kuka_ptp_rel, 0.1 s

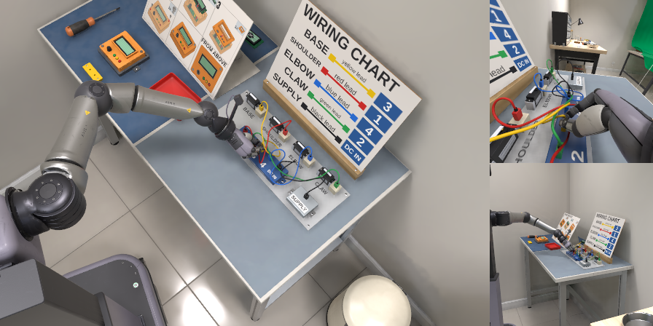R joints 85 23 -63 86 36 -25 128, 152 -680 55, 1 -68 -73, -100 -2 0, 0, tips 14 32 104, 14 44 106, 5 38 52, -8 36 48. Torso joints 811. Base. Camera -394 -377 1286, 38 -18 -91, -38 -93 2

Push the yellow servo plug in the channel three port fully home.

PTP_REL {A1 0.65, A2 -0.30, A3 -0.28, A4 0.75, A5 -0.06, A6 0.16, A7 -0.35}
GRIP(0.3)
SET_ring({ring_x 0.0, ring_y 1.7, ring_z -1.6})
